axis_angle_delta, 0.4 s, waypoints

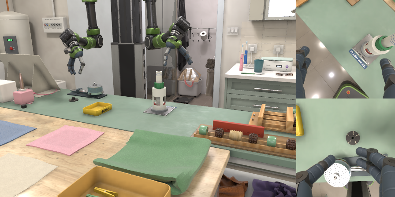R 450 -178 171, 26 4 -96, -32 -94 -12, 38, tips 0 -28 145, 12 27 146, -12 27 146. L 486 433 239, 44 23 -87, 47 -88 0, 126, tips 0 75 145, 12 -74 147, -12 -74 147. Base. Camera 1931 543 465, -94 -18 -28, -18 98 -2

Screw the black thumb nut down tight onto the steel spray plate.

right position: 5.7 -5.3 0.3; rotation: 0.16 -0.33 -0.93 19.3; gripper: 3.8; thumb: 0.0 0.0 0.0; index: 0.0 0.0 0.0; middle: 0.0 -0.1 0.0
left position: 0.0 0.1 0.0; rotation: 0.29 -0.96 0.04 0.2
base: 0.0 0.0 0.0
